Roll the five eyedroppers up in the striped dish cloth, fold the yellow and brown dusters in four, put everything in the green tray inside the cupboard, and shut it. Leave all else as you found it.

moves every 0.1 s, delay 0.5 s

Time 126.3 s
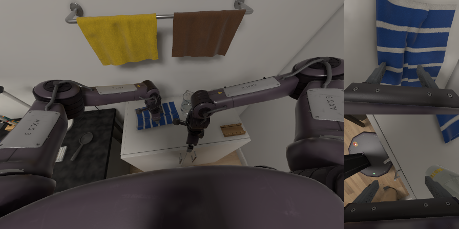C558 R523649304499600500523501597110e590551308 L472667350496598517477483596072e421562301

L497500510
L497500510
L497500510
L497499508
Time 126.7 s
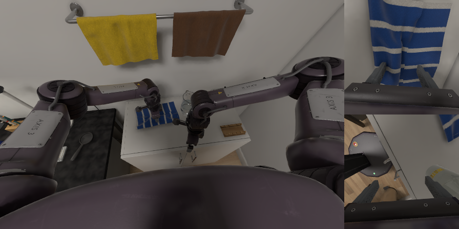C558 R523649304499600500523501597110e590551308 L471667354496599517477483596072e423563301

L498499504
hold
hold
hold
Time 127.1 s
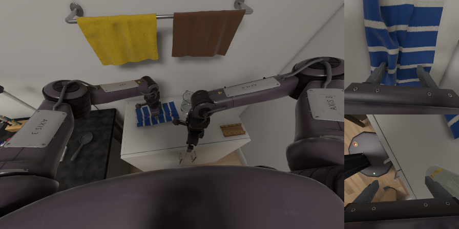C558 R523649304499600500523501597110e590551308 L470667359496599517477483596072e425563302

hold
hold
L498500504
L497500509
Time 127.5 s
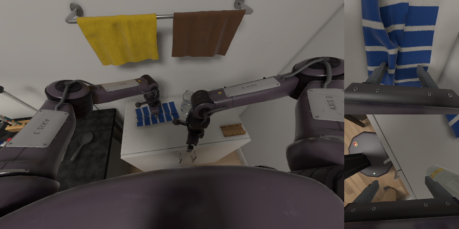C558 R523649304499600500523501597110e590551308 L469667361496599517477483596072e427564302

L497500510501500500500
L497500510
L497500510502500500500
L497500510502500501497
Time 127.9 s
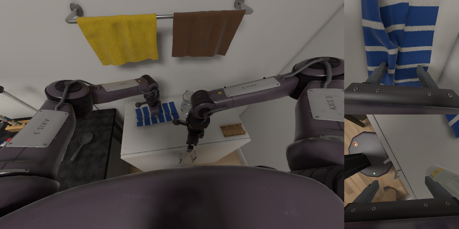C558 R523649304499600500523501597110e590551308 L469667361496599517477483596072e427564302

L497499508502500501500
L497497507
L498492503502500500500
L500487497
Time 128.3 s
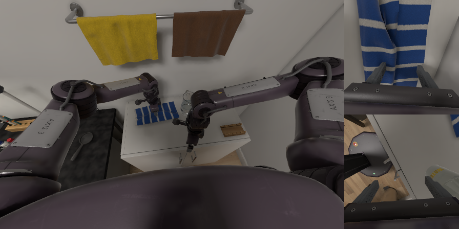C558 R523649304499600500523501597110e590551308 L468667367496598517477482596072e429564302

L502487489501500500497e493490501
L504492481
R500500498 L504497476500500500497
L505501474
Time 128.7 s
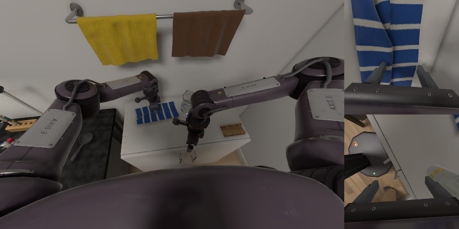C558 R523649304499600500523501597110e590551308 L467666370495598519477480595069e432564302

L505501478500500500497
L504501482
L502501489500500500497
hold
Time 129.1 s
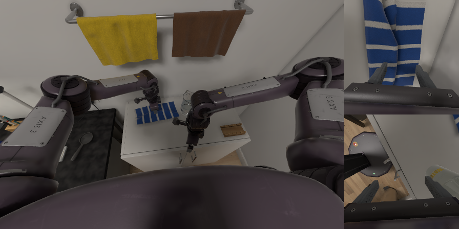C558 R523649303499600500523501597110e590551308 L468662365495598520477479595063e427560302

L499499499500500500497
hold
L500499499499500500540
L500500499497500499540
